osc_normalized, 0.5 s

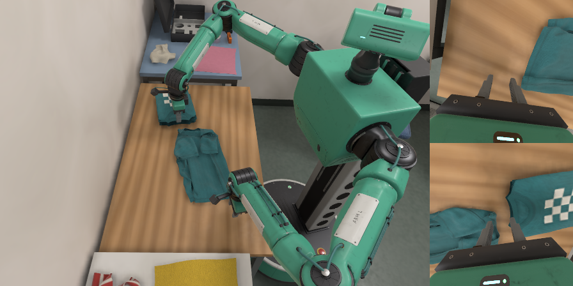R 570 -340 96, 1 -7 -100, -1 -100 7, 38. L 447 131 51, 2 -7 -100, -1 -100 7, 38. Base. Camera 684 582 999, -20 -62 -76, -97 25 5

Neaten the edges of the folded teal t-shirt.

[0.001, -0.006, 0.010, 0.000, 0.000, 0.000, 0.30, 0.087, 0.199, -0.038, -0.005, 0.003, -0.002, 0.31, 0.000, 0.000, 0.000]
